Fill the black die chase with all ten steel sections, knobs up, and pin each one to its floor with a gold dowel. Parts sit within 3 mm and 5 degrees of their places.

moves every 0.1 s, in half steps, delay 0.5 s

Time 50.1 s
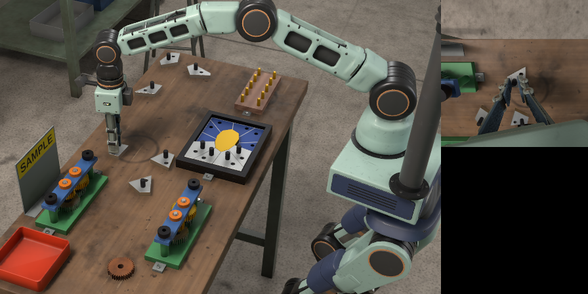C538 R446771601500600501508500600012e531679599

R500492500
R503482500
R517460501500508500500
R534442502500518500500
R558424504501532501500
R580416506500544500500e573398504
R600410507499554499500
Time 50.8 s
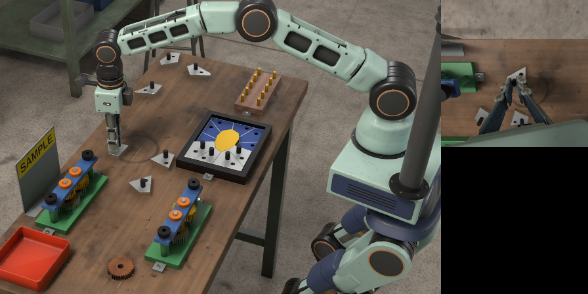C538 R446770602500600501508500600012e532678599

R611416510499562499500
R617430508499564499500
R620446508499564499500
R617478510499564496500
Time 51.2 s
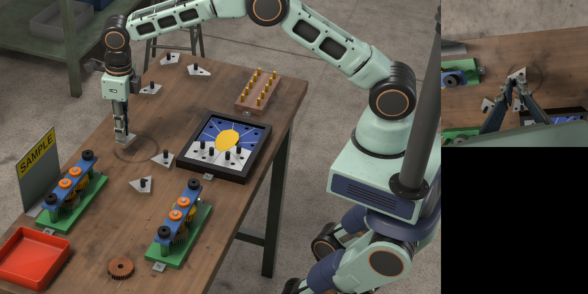C538 R456757602499600501527499596012e544659599

R617508510499566496500
R616534509499566499500
R617552508499564499500
R611560507500560497500
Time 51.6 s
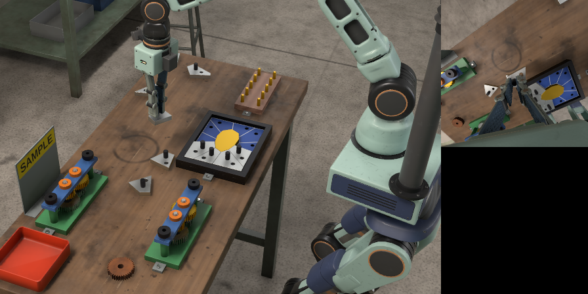C538 R480741604497600501567501575012e567639596

R602562508500558497500
R586556506499548499500
R562546503499534499500
R537532502500520497500
